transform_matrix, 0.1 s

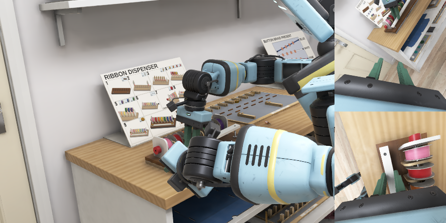R 540 98 63, 11 14 -98, 96 -27 7, 21. L 371 447 146, 66 -56 -50, -69 -18 -71, 40. Base. Camera -66 1111 523, 54 -80 -28, -84 -54 -8
right matrix: 0.251 0.962 0.108 0.540 0.953 -0.265 0.144 0.098 0.167 0.067 -0.984 0.063; gripper: 0.021
left matrix: -0.306 -0.686 0.660 0.371 -0.809 -0.178 -0.560 0.447 0.501 -0.706 -0.501 0.146; gripper: 0.040
base: 0.000 0.000 0.000

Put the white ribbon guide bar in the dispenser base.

right matrix: 0.252 0.962 0.108 0.540 0.953 -0.266 0.142 0.098 0.166 0.067 -0.984 0.060; gripper: 0.000
